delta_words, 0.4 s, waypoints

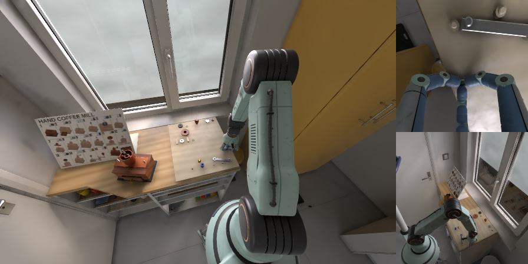R 193 722 474, 0 100 -1, -86 1 51, 10, tips 0 -12 132, 12 7 132, -11 7 132. Base. Camera 733, 0 76 65, 100 0 0

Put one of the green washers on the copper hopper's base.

R left 125 up 58 near 40 ccw 7 close 10t500507495i491494493m509495493 B500500500
